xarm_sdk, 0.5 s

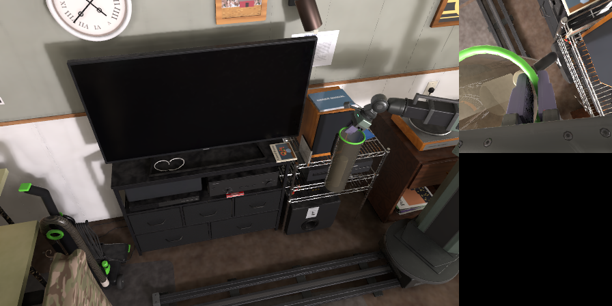R 465 -471 1102, 41 -30 -86, -60 -80 0, 10. Base. Camera 1583 200 2133, -39 -59 -71, -83 55 0
arm.set_servo_cartesian([465.1, -471.2, 1102.1, -179.8, -30.5, -37.1])
arm.set_gripper_position(88)
base.move(0.0, 0.0, 0.0)

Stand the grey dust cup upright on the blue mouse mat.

arm.set_servo_cartesian([372.1, -474.3, 1104.1, -179.1, -30.5, -45.0])
arm.set_gripper_position(0)
